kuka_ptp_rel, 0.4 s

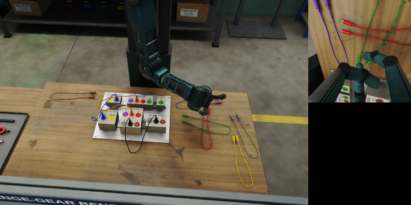R joints -52 3 99 52 -112 94, 168 279 932, -20 1 -98, 89 -41 -18, 27, tips 0 29 107, 15 9 152, -16 9 152. Torso joints 829. Base. Camera 917 158 1866, -63 -8 -77, -13 99 0

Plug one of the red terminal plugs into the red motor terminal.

PTP_REL {A1 1.87, A2 11.11, A3 -29.21, A4 11.08, A5 -0.12, A6 -17.75}
GRIP(26.7)
